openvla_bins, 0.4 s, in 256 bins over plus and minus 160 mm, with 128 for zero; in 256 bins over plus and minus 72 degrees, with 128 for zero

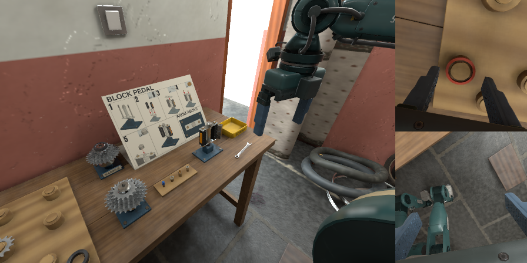R 187 -18 390, 0 83 56, 91 -23 34, 110. L -519 371 259, -1 82 57, 75 -37 55, 57. Base. Camera 508, 0 -83 -56

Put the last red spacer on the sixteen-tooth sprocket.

128 128 128 128 128 128 255 128 133 131 128 128 128 131 128 128 128
